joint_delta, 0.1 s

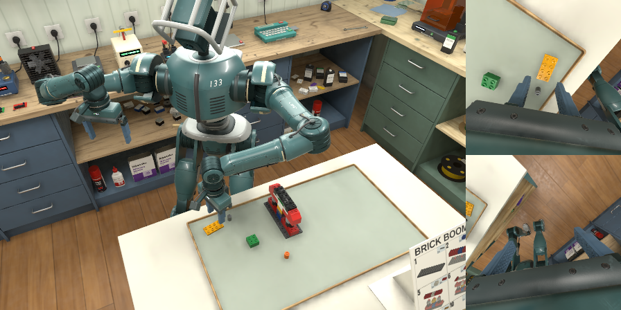R joints 97 57 -63 120 -69 116 -111, 345 -234 286, 0 0 -100, 0 -100 0, 110. L joints 97 34 -106 106 -87 77 32, 430 115 78, -1 0 -100, -63 -78 0, 46. Torso joints 380. Base. Camera 1065 306 958, -71 -15 -68, -18 98 -2

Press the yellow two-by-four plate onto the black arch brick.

L480479495482480482448500
